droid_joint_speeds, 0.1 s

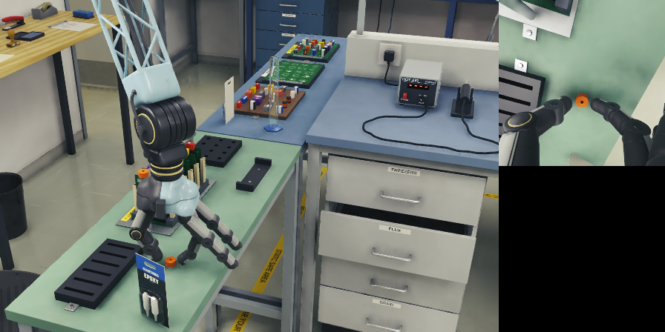R joints 40 48 -15 104 20 32 -41, 460 -511 776, -3 1 -100, 89 -45 -3, 28, tips 0 -28 176, 30 125 157, 0 24 178, -30 124 157. Torso joints 486. Camera 258 -1472 1470, 32 83 -46, 93 -36 0

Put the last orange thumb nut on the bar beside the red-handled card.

[0.01, 0.03, 0.01, 0.00, 0.01, -0.03, -0.01, 0.84, 0.000, 0.000, 0.000, 0.000, 0.000, 0.000, 0.000, 0.000, 0.000, 0.000, 0.000, 0.000, 0.000]
